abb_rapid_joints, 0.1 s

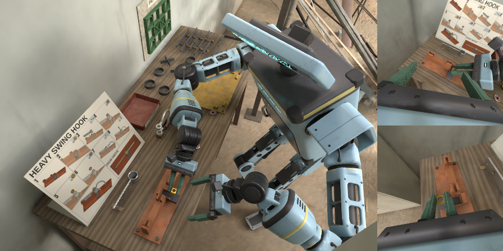R joints 107 9 -88 86 -127 51 39, 589 129 91, 47 53 -71, 74 -67 -1, 21. L joints 78 61 -43 128 -129 62 35, 553 232 189, 74 -35 -58, -42 -91 1, 110. Torso joints 384. Base. Camera 698 565 1001, -22 -60 -77, -94 34 1
T_ROB_R: MoveAbsJ [107.1,9.0,-88.2,86.4,-127.4,51.1,38.8], vmax, fine, tool0;
T_ROB_R: g_MoveTo 20.7;
T_ROB_L: MoveAbsJ [77.7,61.3,-42.8,128.1,-128.5,62.2,35.3], vmax, fine, tool0;
T_ROB_L: g_MoveTo 110.0;
Set_torso [383.8];
Set_base [0.0,0.0,0.0];

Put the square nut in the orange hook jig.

T_ROB_R: MoveAbsJ [104.5,8.1,-89.1,84.6,-130.2,49.2,39.2], vmax, fine, tool0;
T_ROB_R: g_MoveTo 0.5;
T_ROB_L: MoveAbsJ [77.7,61.4,-42.8,128.1,-128.4,62.1,35.3], vmax, fine, tool0;
Set_base [-0.1,0.1,0.0];
